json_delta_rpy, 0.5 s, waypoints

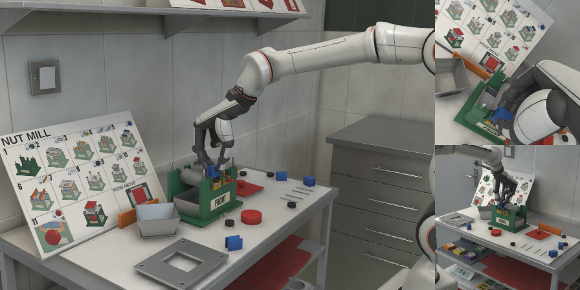R 618 134 161, -6 1 -100, 98 18 -6, 16, tips 21 49 176, 33 86 178, 9 86 177, -14 60 80, -31 59 72. Base. Camera -190 907 530, 69 -67 -27, -69 -72 2

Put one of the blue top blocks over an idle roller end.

{"arm": {"position": {"x": -2.5, "y": 0.2, "z": -11.5}, "rotation": {"roll": 1.0, "pitch": -6.0, "yaw": -0.1}, "grip": 0.01, "thumb": {"thumb_x": 1.2, "thumb_y": 17.3, "thumb_z": -5.2}, "index": {"index_x": -0.9, "index_y": -9.3, "index_z": -2.7}, "middle": {"middle_x": -0.5, "middle_y": -8.2, "middle_z": -3.3}, "ring": {"ring_x": -0.2, "ring_y": 0.3, "ring_z": -0.1}, "little": {"little_x": 0.7, "little_y": 0.0, "little_z": 0.2}}, "base": {"forward": -0.1, "left": -0.3, "turn_left": 0.0}}
